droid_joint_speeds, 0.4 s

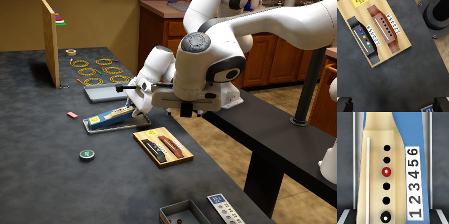R joints 45 26 -29 136 23 -4 8, 630 -259 59, 46 -7 -89, -16 -99 0, 60. L joints -20 31 43 93 6 71 -106, 656 115 229, -26 -37 -89, -83 56 1, 80. Camera 1243 836 693, -53 -72 -45, -83 56 8

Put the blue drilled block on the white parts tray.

[-0.25, 0.10, 0.20, -0.16, 0.00, 0.41, -0.06, 0.38, 0.00, 0.00, 0.00, 0.00, 0.00, 0.00, 0.00, 0.00]
